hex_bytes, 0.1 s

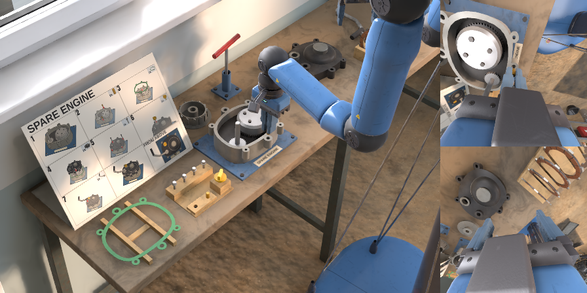R 414 1215 1813, 0 100 0, 100 0 6, 94. L 129 1290 1411, 0 100 1, 71 1 -70, 8. Base. Camera 1402, 0 70 72, 100 0 0

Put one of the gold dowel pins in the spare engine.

8008008008008008000007F5805845800800800FFF800800800
